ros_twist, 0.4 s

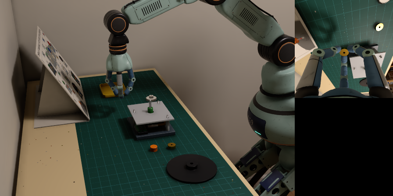R 583 28 90, -1 0 -100, -75 66 1, 19, tips 0 -17 146, 15 10 146, -15 9 146. Base. Camera 779 1306 621, -20 -90 -40, -97 23 -3

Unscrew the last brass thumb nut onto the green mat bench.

twist: {linear: {x: 0.035, y: -0.174, z: -0.109}, angular: {x: 0.00, y: 0.00, z: -0.40}}
gripper: {position: 0.004}
thumb: {thumb_x: 0.000, thumb_y: 0.000, thumb_z: 0.000}
index: {index_x: 0.000, index_y: 0.000, index_z: 0.000}
middle: {middle_x: 0.000, middle_y: 0.000, middle_z: 0.000}
cmd_vel: {linear: {x: 0.000, y: 0.000}, angular: {z: 0.000}}
